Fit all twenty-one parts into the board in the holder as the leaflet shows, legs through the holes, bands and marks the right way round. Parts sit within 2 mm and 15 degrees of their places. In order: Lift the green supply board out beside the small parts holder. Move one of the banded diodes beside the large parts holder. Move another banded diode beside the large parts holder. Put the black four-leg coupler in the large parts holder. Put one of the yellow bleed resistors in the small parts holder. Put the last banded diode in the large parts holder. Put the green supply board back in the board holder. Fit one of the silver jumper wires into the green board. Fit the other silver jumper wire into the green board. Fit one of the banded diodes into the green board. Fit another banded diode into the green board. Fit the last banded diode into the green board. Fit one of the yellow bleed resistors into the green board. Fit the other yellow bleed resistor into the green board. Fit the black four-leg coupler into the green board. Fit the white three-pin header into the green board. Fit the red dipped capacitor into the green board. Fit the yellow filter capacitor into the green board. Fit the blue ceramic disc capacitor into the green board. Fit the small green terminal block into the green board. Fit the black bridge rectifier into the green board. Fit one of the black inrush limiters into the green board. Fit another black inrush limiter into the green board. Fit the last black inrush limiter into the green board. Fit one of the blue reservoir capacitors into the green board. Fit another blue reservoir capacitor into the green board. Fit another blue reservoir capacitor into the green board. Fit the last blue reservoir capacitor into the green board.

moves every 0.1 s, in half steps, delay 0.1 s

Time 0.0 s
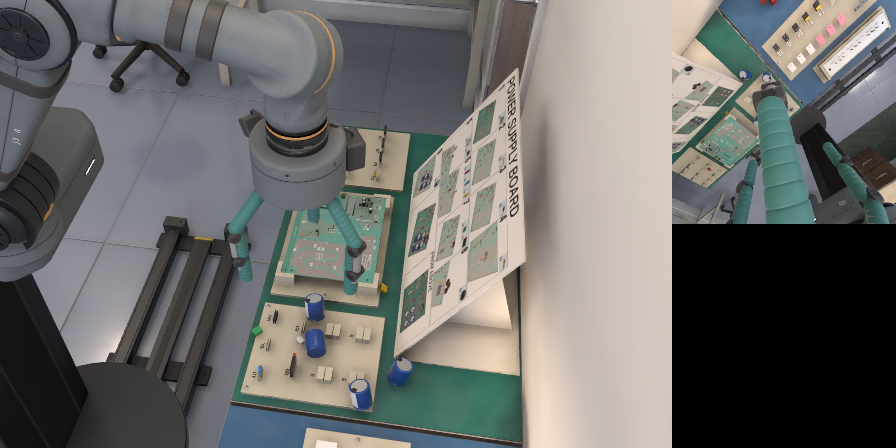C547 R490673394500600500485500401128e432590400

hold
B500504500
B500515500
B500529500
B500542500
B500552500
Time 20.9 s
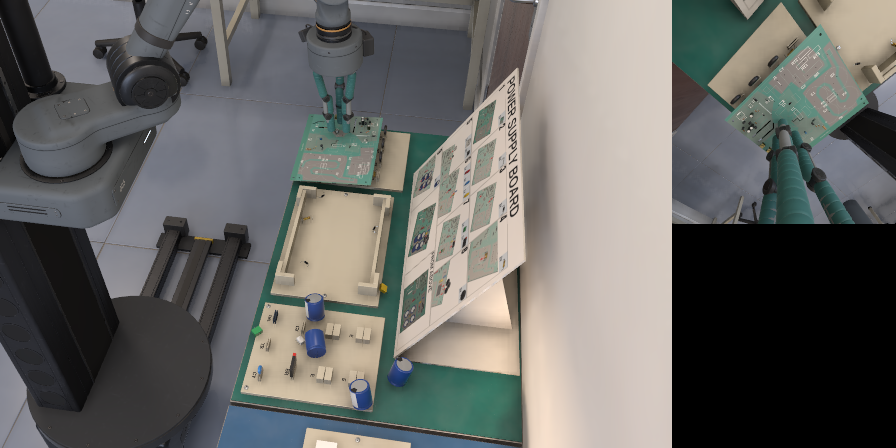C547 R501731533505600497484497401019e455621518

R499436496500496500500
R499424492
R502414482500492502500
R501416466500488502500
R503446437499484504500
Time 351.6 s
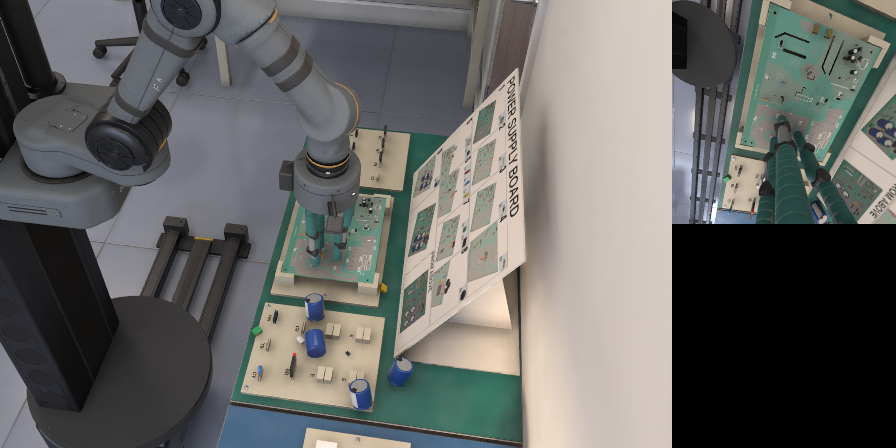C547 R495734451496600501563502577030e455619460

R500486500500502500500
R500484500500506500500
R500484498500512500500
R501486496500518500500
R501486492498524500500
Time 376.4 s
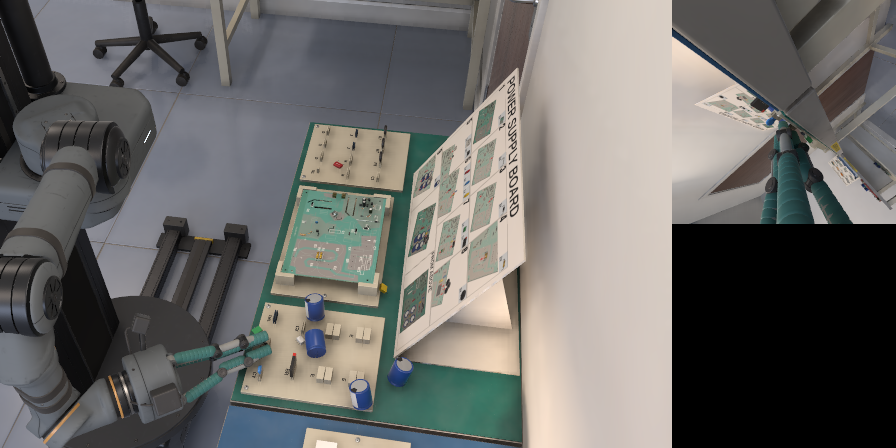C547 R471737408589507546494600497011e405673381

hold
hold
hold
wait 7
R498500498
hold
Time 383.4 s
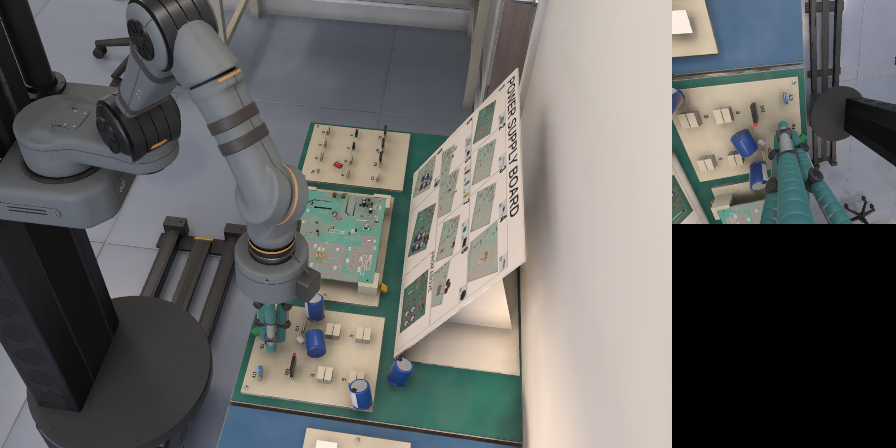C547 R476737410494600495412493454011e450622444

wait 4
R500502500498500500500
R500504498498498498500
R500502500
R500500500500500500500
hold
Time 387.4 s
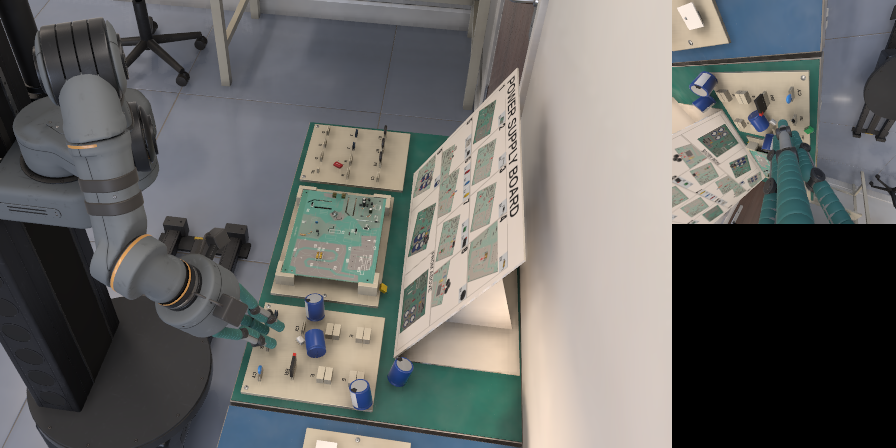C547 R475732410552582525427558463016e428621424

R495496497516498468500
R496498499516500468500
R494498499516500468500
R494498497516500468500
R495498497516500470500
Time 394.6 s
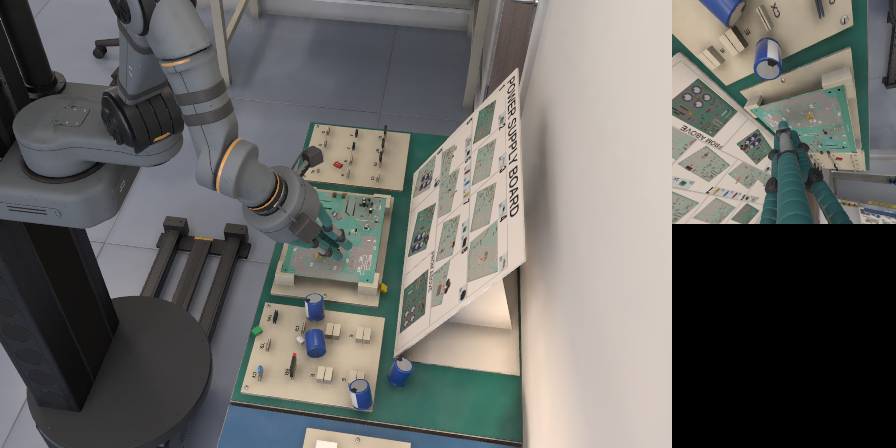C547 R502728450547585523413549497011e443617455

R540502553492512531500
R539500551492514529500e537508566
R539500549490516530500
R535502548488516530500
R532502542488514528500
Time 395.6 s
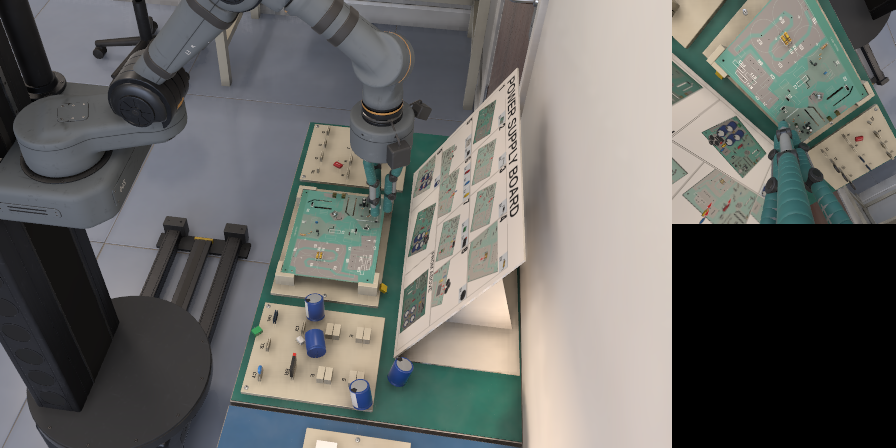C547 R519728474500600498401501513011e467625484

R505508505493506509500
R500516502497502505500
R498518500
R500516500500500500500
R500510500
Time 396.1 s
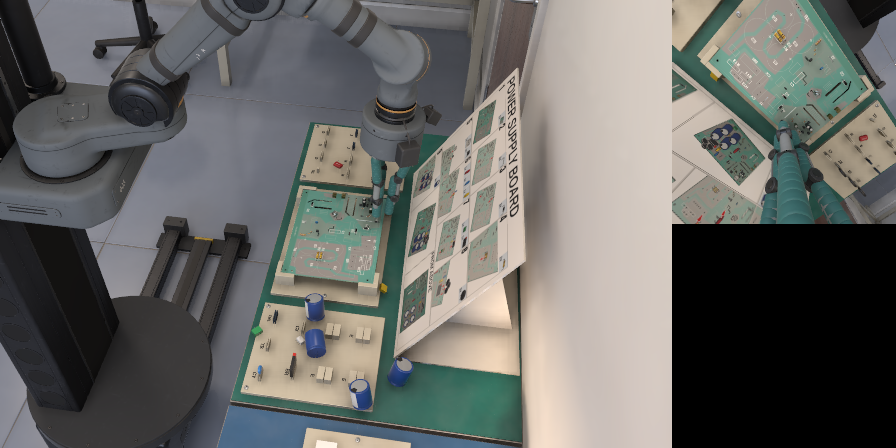C547 R520732475494600494402495516011e473630486

hold
R500500500
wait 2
R500502500500500502500
R500504500
R500506500502500502500
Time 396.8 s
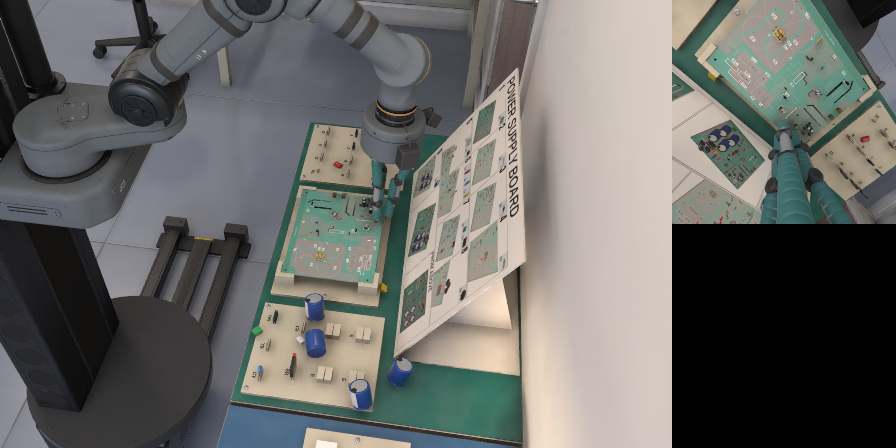C547 R520733475493600494402494516011e473630486

R500504500
hold
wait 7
R500502500
R500502500500502502500
R500502500
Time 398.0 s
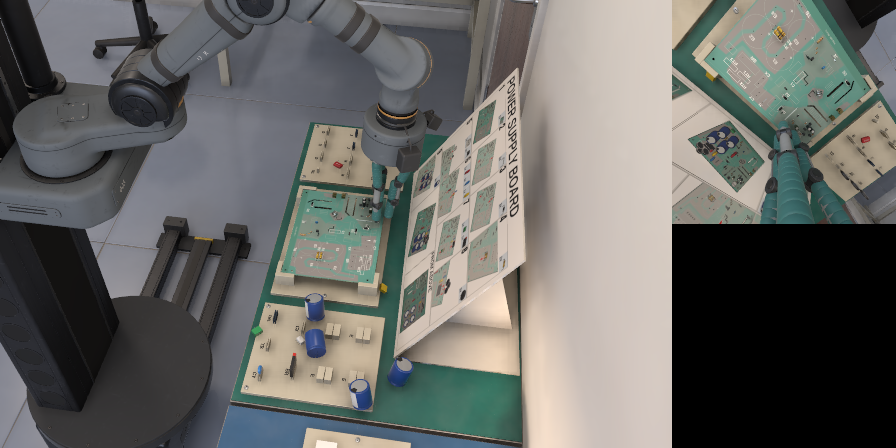C547 R520733475492600495402493516011e474631485

R500502500
R500504500
hold
R500502500
hold
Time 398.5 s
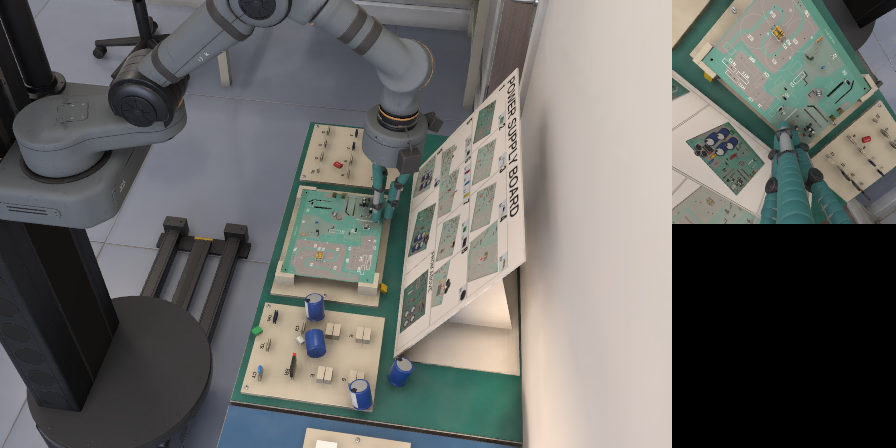C547 R520734475491600496402492517011e475632485

hold
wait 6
R500500500500498500503
hold
hold
hold
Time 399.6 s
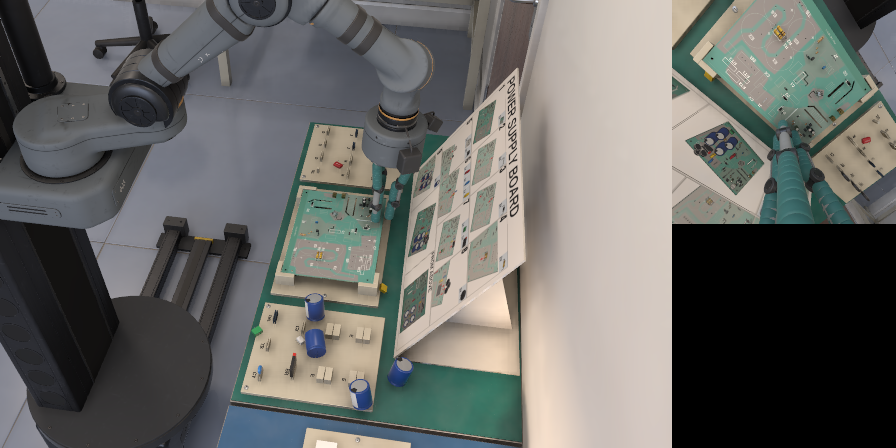C547 R520734475492600495402492516014e475632485

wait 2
R500498500
R500496500
R500492500
R500488500
R500482498500504500500
R497476494500506500500
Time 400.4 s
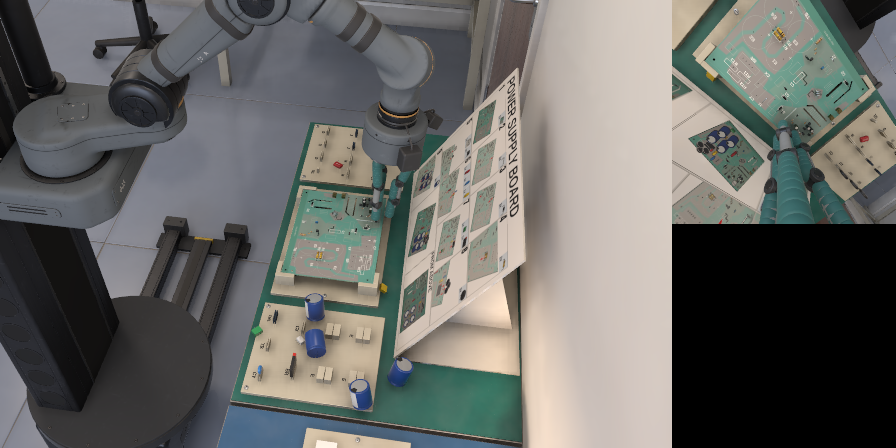C547 R520732475492600495402493516014e474631485

R489474479500512498500
R477476463500518498485
R466484440500522498500
R457494425499526496500
R450500416499528496500
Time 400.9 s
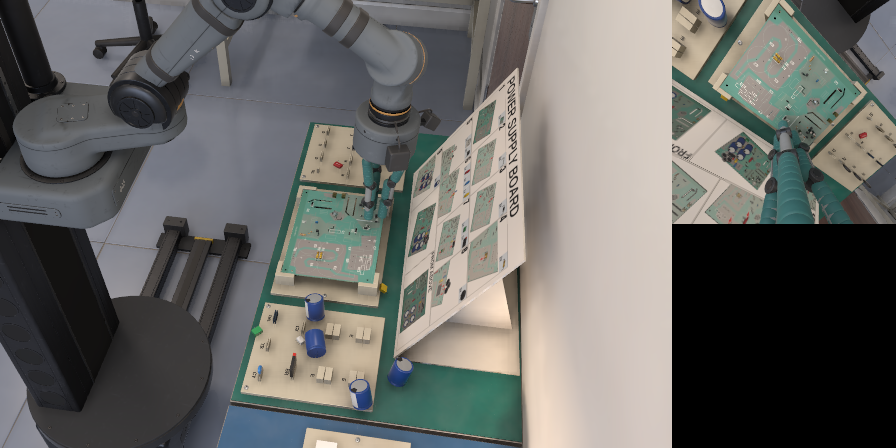C547 R515726467493600496405494530010e469627481

R447500410500528498500
R447500408500526498500
R447502408500526498500
R445500411501526496500
R447500410501526496500
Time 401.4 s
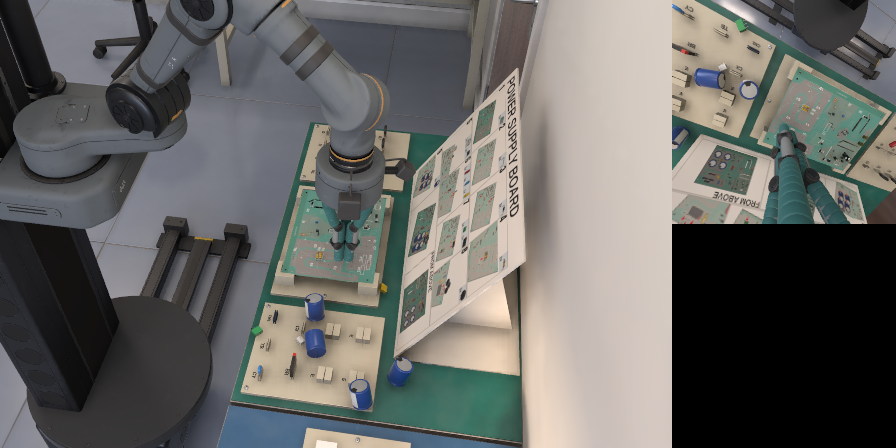C547 R502726442496600498415497553002e460623468

R450500414500526498500
R455502421500526500500
R460502431500524498500
R463504438500522498500
R471514451500518498500
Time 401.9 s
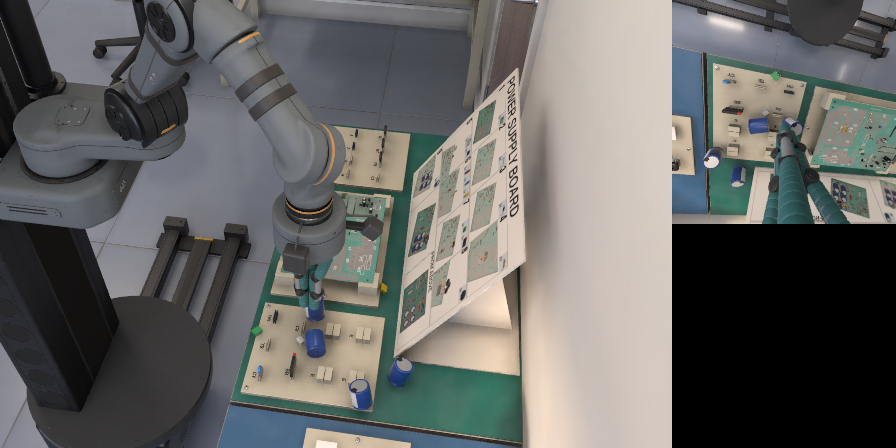C547 R489727419498600500431499573002e453622454

R479526465500516498500
R489532481500512500500
R497532492500506500500
R500526498
R500518500
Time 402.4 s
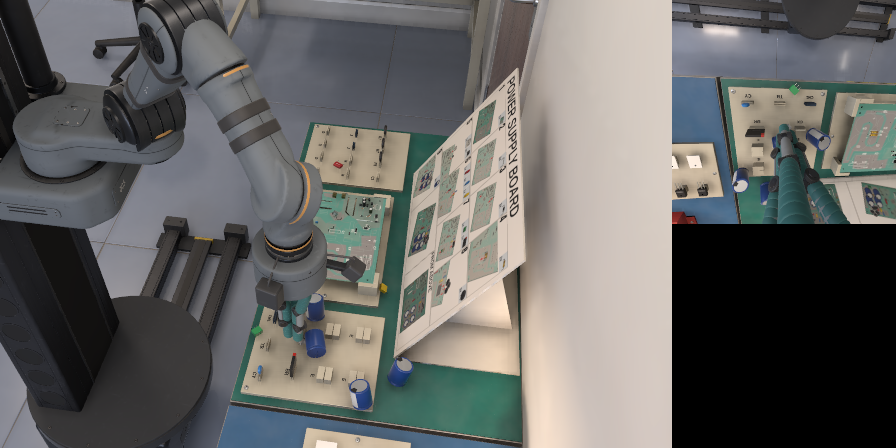C547 R484734411499600501441499581002e453625446

hold
R500502502
hold
R500500500
hold
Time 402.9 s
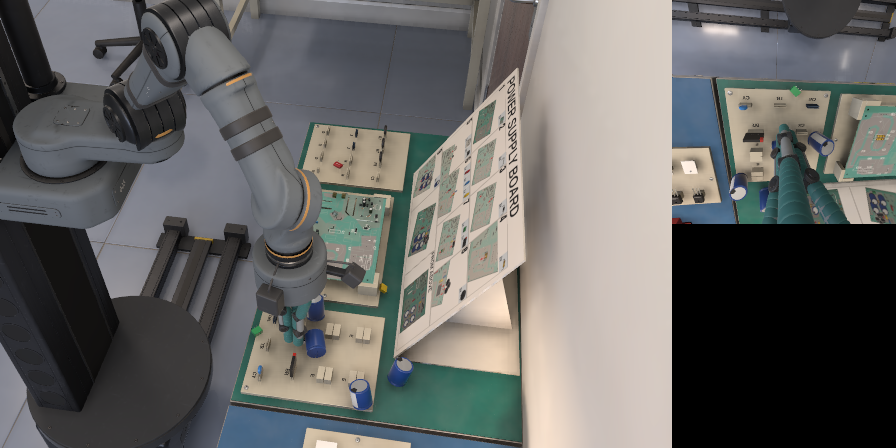C547 R484736411499600501441499581002e454626446

hold
hold
R500508500498500498500
R500514500
R500510500
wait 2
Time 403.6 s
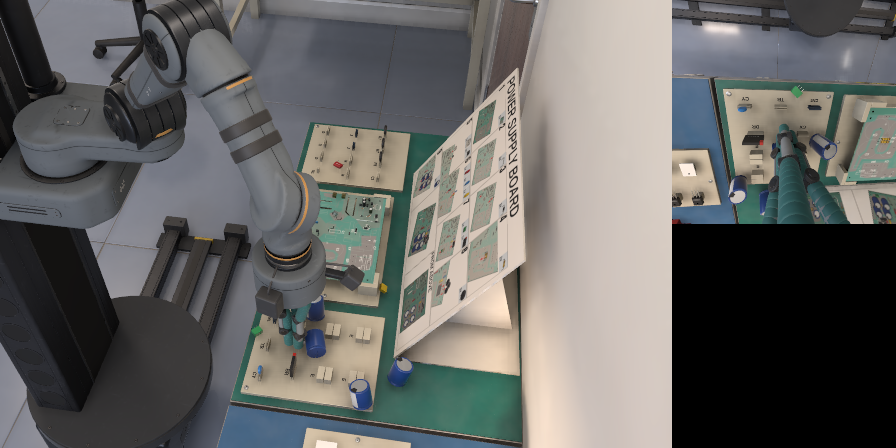C547 R484738411500600500441500581002e454627446

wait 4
R500502500
R502506500
R502506500
hold
hold
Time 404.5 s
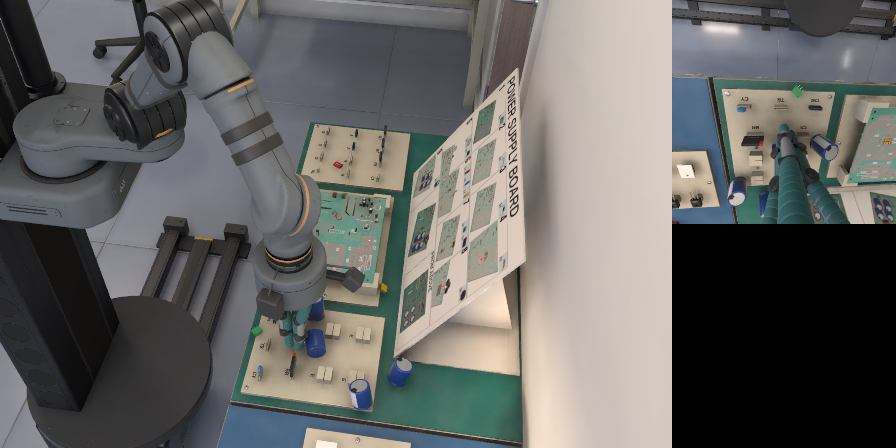C547 R485739411500600500441500581002e454627445

hold
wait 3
R500502500500500502500
R498502500
R494502499
R492502499
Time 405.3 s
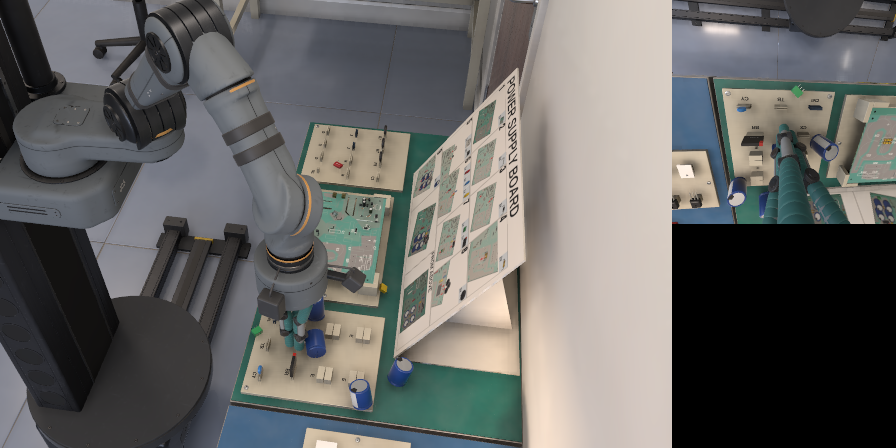C547 R485739411499600500441500581002e455627445

R492502499
R492502499
R492502499
R492502499
R492502497
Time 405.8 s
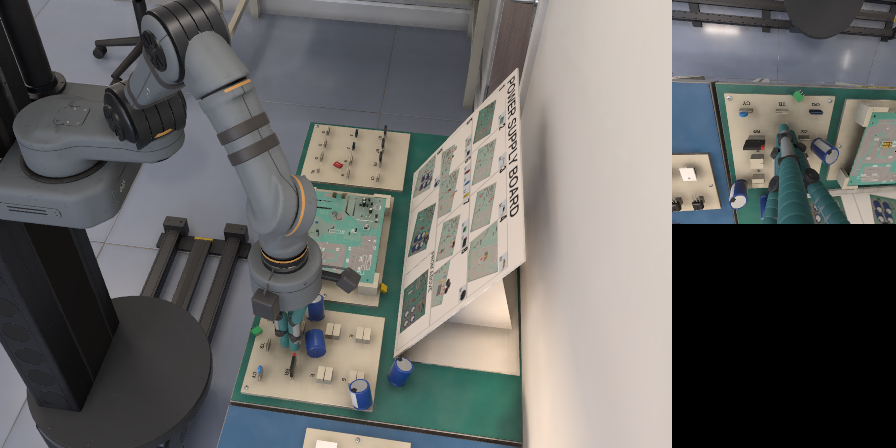C547 R483739410500600500441500581002e454627445

R492502497
R492502499
R492502499
R492502499
R492502499
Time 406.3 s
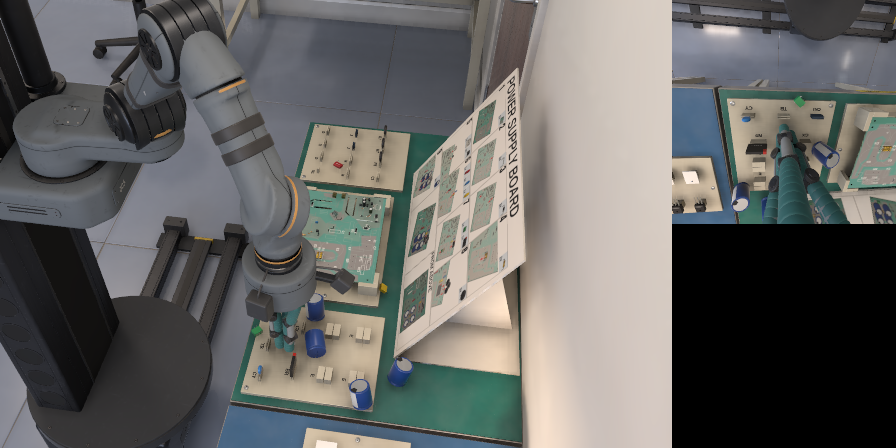C547 R481739410500600500441500581002e453626445

R492502499
R494502499
hold
hold
hold
R500500498
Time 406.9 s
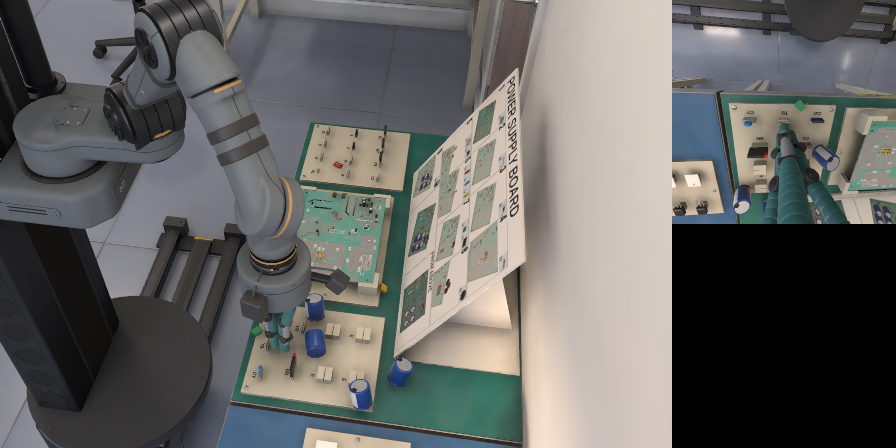C547 R479739410499600500441500581002e452626445

R500498498
R500494500
R500490500
R500488500
R500488500
hold
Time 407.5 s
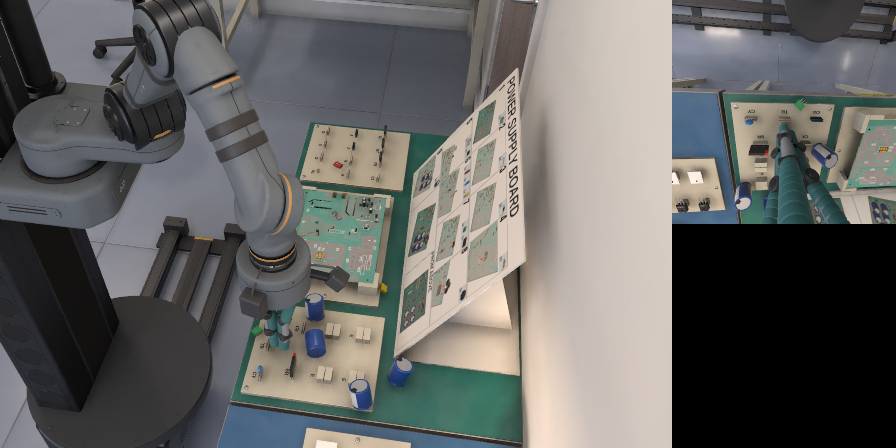C547 R479737410499600500441500581002e451625445

hold
hold
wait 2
R500498500
R500494500
R500492500
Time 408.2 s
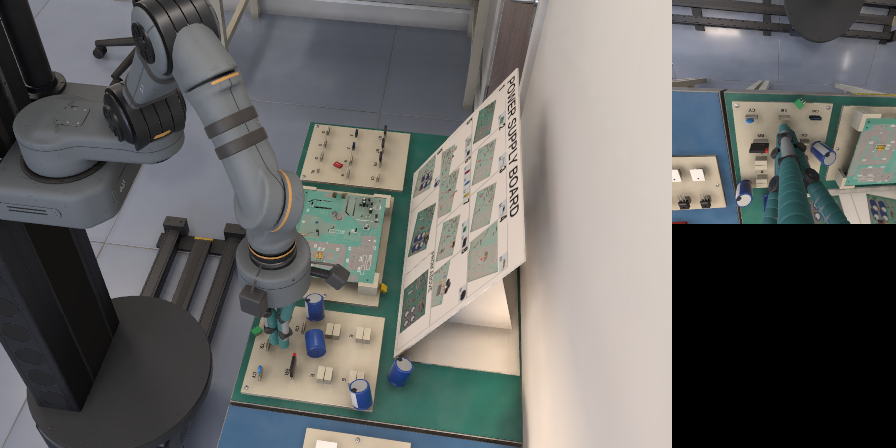C547 R479736410499600500441500581002e451625446

R500490500
R500484500
R500478500500498500500
R500478500498490502500
R500484500497484506500
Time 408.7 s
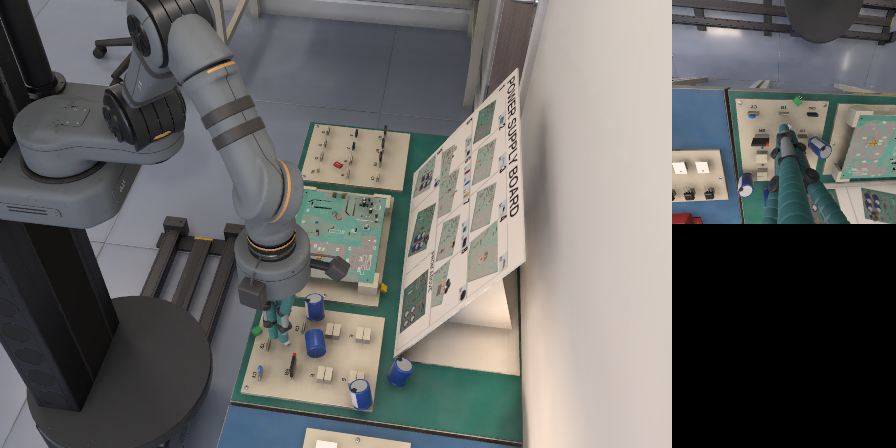C547 R479731410499600499440500580002e450623447

R502490502495478511500
R503492504493474511522
R503496504493472511500
R503498504496470513500
R502500502496472515500
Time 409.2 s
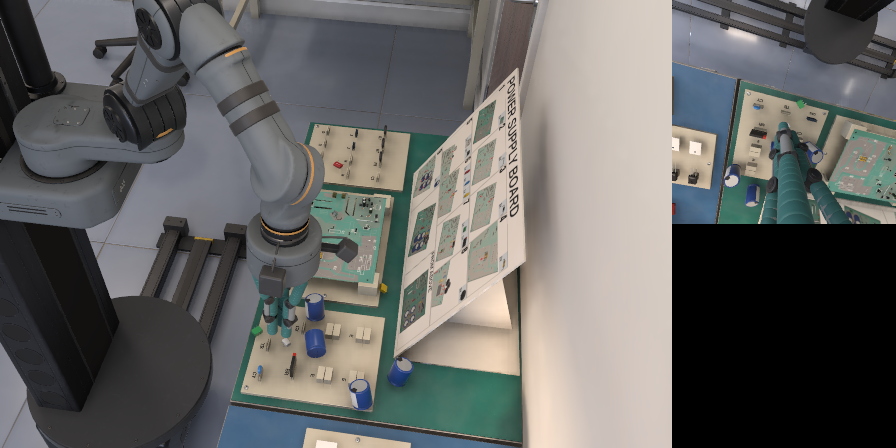C547 R479729410491599493423497564013e452622451

R502504502496474513500
R502506502497476510500
R500508502497478510500
R500514502497482508500
R500520502499488506500
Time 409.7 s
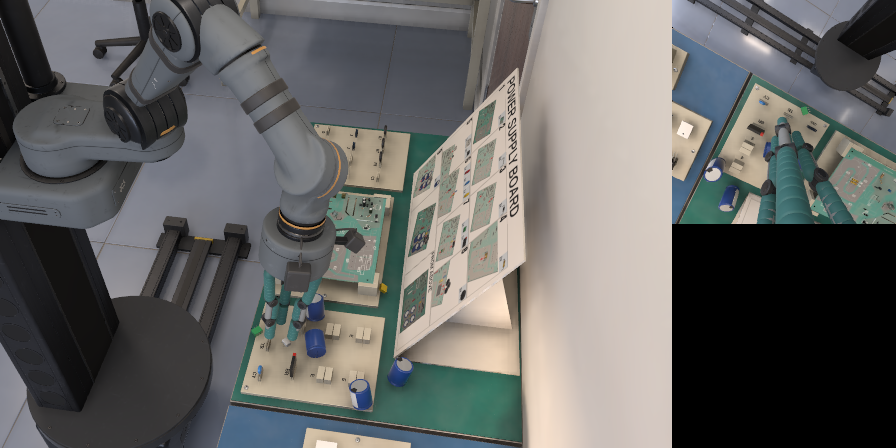C547 R480730411482598487411490544024e456624452

R500526500501494504500
R502530498
R500526500
R500516500
R500508500
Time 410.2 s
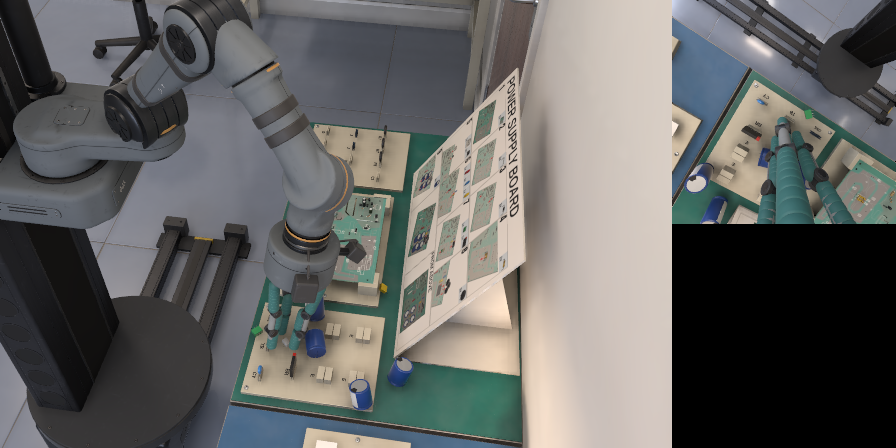C547 R480737411480597486409487540024e460627451

hold
hold
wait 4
R498502500
R498504500500498500500
R498504500
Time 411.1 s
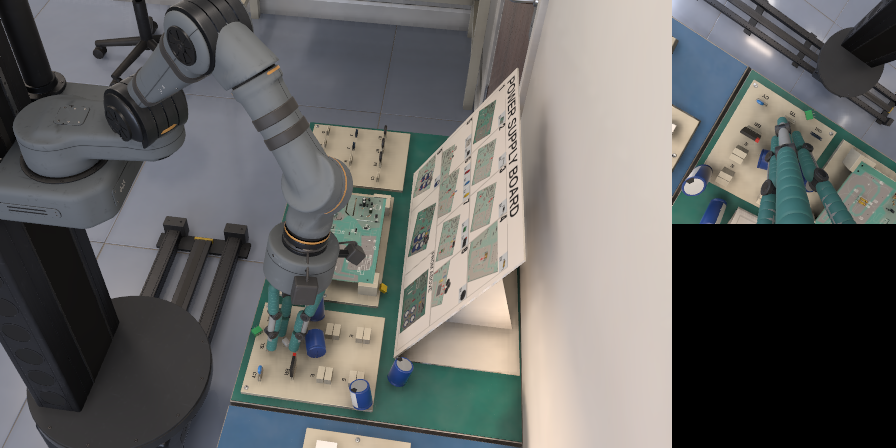C547 R480738411480597486409488540024e460628451

hold
R500502500
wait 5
R500504500
hold
R500506500
R500506500500500500490
hold
hold
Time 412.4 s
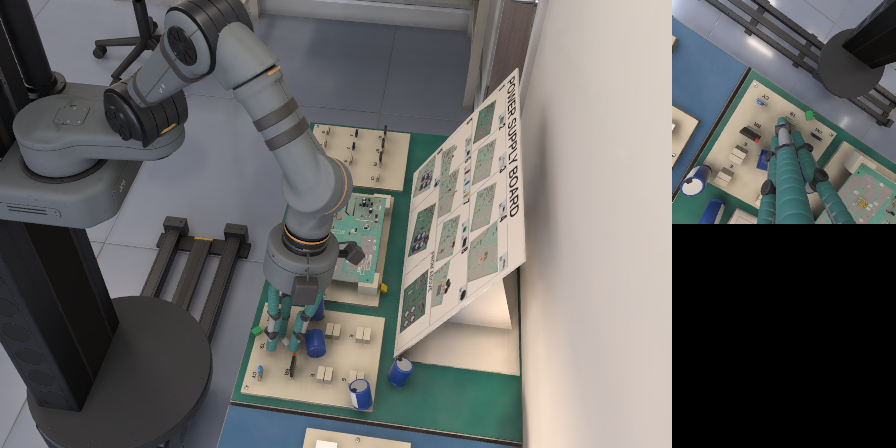C547 R480738411480597485409487539024e460628451

hold
hold
hold
R500504502500500498497
hold
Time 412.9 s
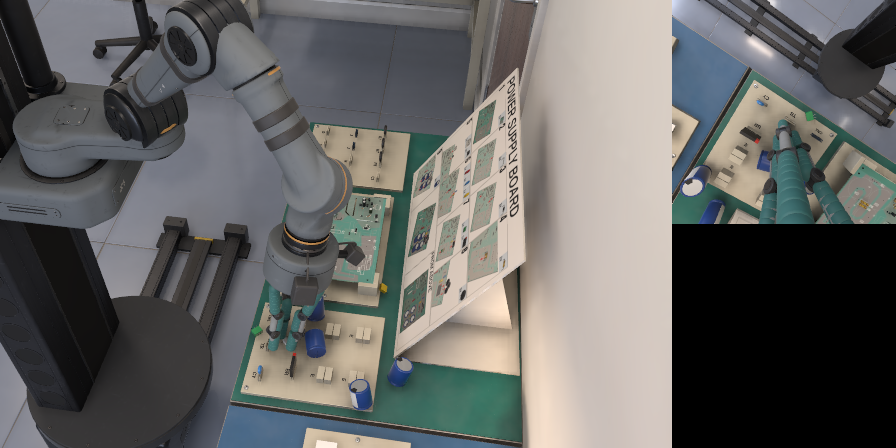C547 R479738411480597485409487540016e460628451

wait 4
R500502500
hold
R500498500
R500496500
R500492500
